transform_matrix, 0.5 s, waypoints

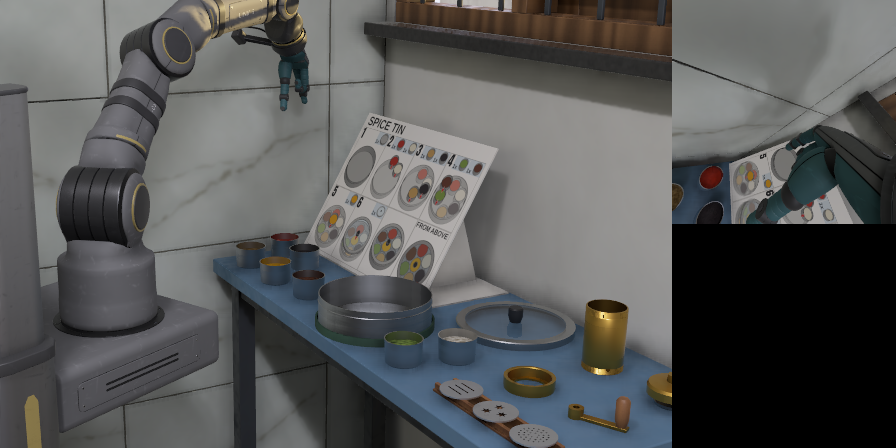R 638 134 1112, 0 -1 -100, 97 25 0, 59, tips 13 -10 104, 13 88 104, 5 37 62. Base. Camera -802 -1004 1384, 78 56 -27, 59 -81 1
matrix: -0.254 0.967 -0.003 0.638 0.967 0.254 -0.009 0.134 -0.008 -0.005 -1.000 1.112; gripper: 0.059; thumb: 0.013 -0.010 0.104; index: 0.013 0.088 0.104; middle: 0.005 0.037 0.062
base: 0.000 0.000 0.000

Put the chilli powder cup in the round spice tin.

matrix: -0.290 0.957 -0.002 0.669 0.957 0.290 0.003 0.190 0.003 -0.001 -1.000 0.965; thumb: 0.013 -0.009 0.104; index: 0.013 0.087 0.105; middle: 0.005 0.037 0.063
base: 0.000 0.000 0.001
